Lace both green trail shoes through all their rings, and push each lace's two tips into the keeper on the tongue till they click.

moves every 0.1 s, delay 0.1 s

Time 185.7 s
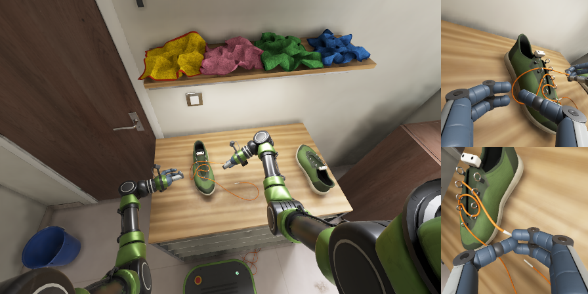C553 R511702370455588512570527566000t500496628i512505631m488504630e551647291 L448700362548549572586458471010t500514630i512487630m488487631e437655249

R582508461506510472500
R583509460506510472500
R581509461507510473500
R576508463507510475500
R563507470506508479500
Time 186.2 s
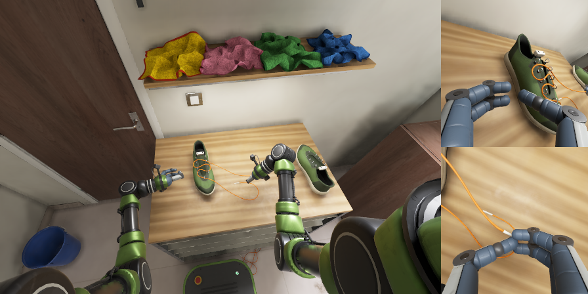C553 R545706355492597524583493556000t500496628i512505631m488504630e554654268 L448700362548549572586458471010t500514630i512487630m488487631e437655250

R548505477504505483500
R526504488503497488500
R508504498502487491500
R493506507503474490500
R484507513505463488500
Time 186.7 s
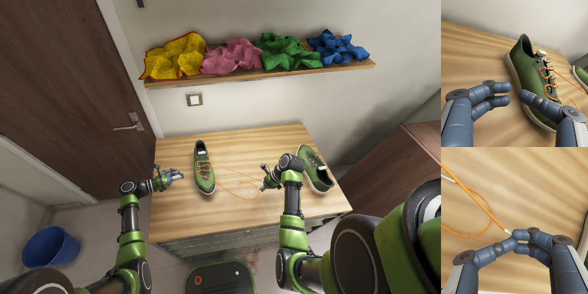C553 R559708350510595530578473557000t500496628i512505631m488504630e553656257 L448700362548549572586458471010t500514630i512487630m488487631e437655250

R479508517506455486500
R476508519505450484500
R474509520503447483500
R473509521500446482500
R472509522497446481500
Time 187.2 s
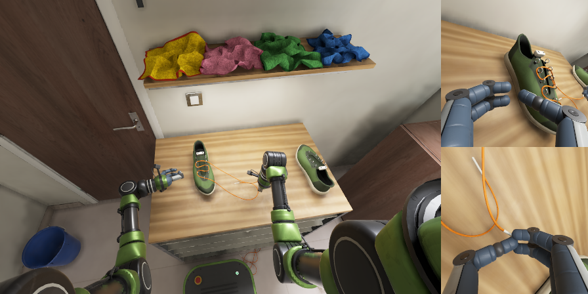C553 R551712357506591542521458588000t500496628i512505631m488504630e552655262 L448700362548549572586459471010t500514630i512487630m488487631e437655250

R472509523493447481500
R472508524488448482500
R471507526484449483500
R469507528481450485500
R466507531480450488500
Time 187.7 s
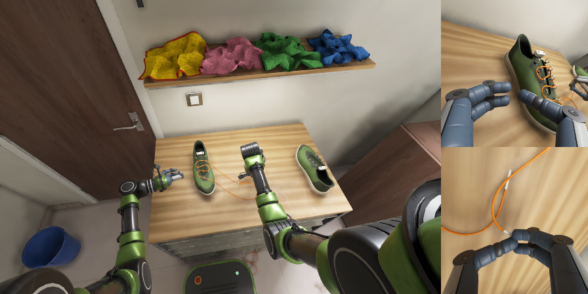C553 R539716367501595531446474580000t500496628i512505631m488504630e547652277 L448700362548550572586459471010t500514630i512487630m488487631e437655250

R461508537485451492500
R456508542491453496500
R456509542498460499500
R460509538502469501500
R470511529502480502500
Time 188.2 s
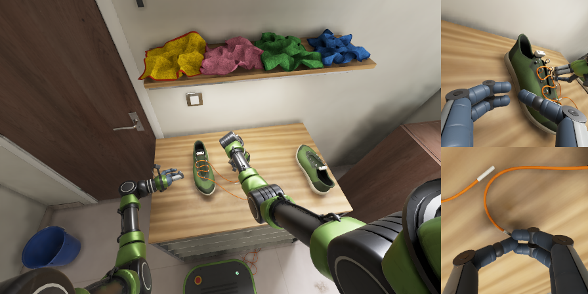C553 R523720383496599515406491534000t500496628i512505631m488504630e536640300 L448700362548550572586458471010t500514630i512487630m488487631e437655249

R480511520
R489508510
hold
R499501500
R501499499500500501500
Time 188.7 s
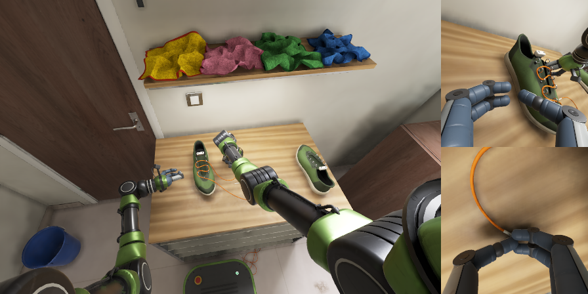C553 R516724390492599515403489521000t500496628i512505631m488504630e530631311 L448700362548549572586458471010t500514630i512487630m488487631e437655249

hold
hold
hold
hold
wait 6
Rt500497500i500502499m500502499
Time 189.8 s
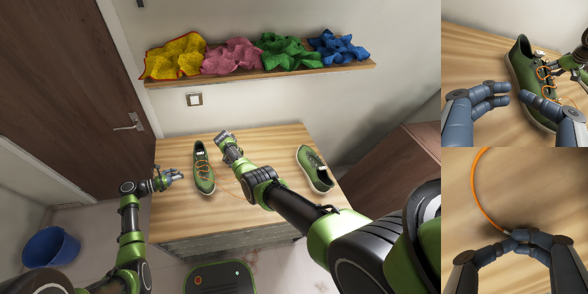C553 R516724390492599515403489521000t500496628i512505631m488504630e530630311 L448700362548549572586458471010t500514630i512487630m488487631e437655249

Rt500491501i500507500m500508500
Rt500489501i500509500m500510500
Rt500491501i500508500m500508501
hold
Ri500502500
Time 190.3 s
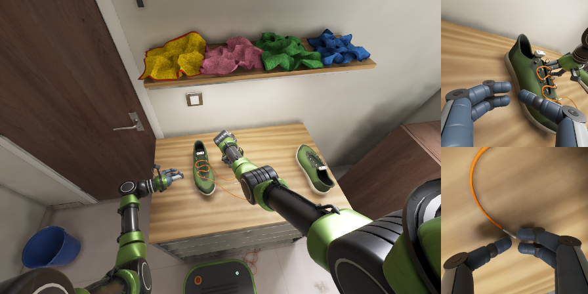C553 R516724390492599515403489521009t500486629i512513630m488513630e530630311 L448700362548549572586458471010t500514630i512487630m488487631e437655249

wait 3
R500496499
R500490499
R501485498500504500500
R502484496499512501500
R503486495498523503500
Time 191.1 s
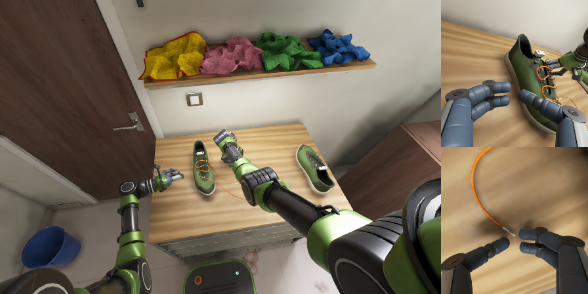C553 R516721390492599515403489522013t500484629i512514630m488514631e531632310 L448700362548549572586458471010t500514630i512487630m488487631e437655249

R504489494497534504500
R504491494496544506500
R505493493496552508500
R506495491496557509500
R507495490495560508500
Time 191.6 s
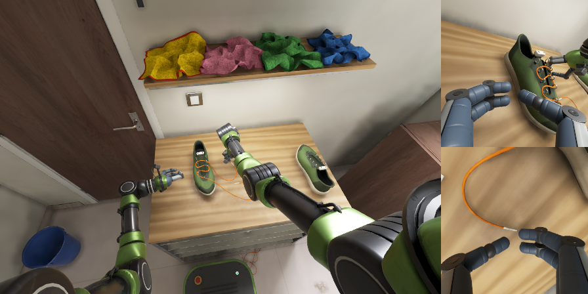C553 R517717388493599515425484564013t500484629i512514630m488514631e532629314 L448700362548549572586458471010t500514630i512487630m488487631e437655249

R507494490493561508500
R507494491491562507500
R506495491490562506500
R506495491490562505500
R506495490491562504500
